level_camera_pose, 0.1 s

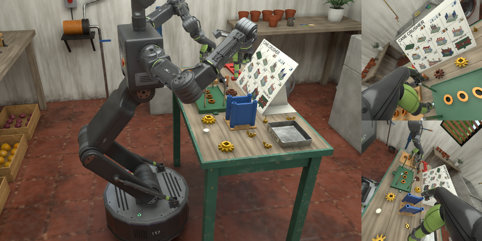R 228 498 1254, -2 100 0, 18 1 98, 96, tips 15 -12 123, 24 105 124, 6 106 125, -10 41 66, -22 39 60. L 149 608 1686, 0 100 0, -92 0 -39, 61, tips 15 -9 125, 23 -85 126, 7 -85 125, -10 -41 66, -22 -39 59. Base. Camera 1615, 0 50 86, 100 0 0
R557625564498600500518501598096t500500500i500500500m500500500r500500500l500500500 L537652672500600500408500461061t500500500i500500500m500500500r500500500l500500500 B500500500

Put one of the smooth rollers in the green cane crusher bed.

R557625564498600499518501598096i499500500l501500500 L539650684499600499404499473069t500504500i500496500m500496500
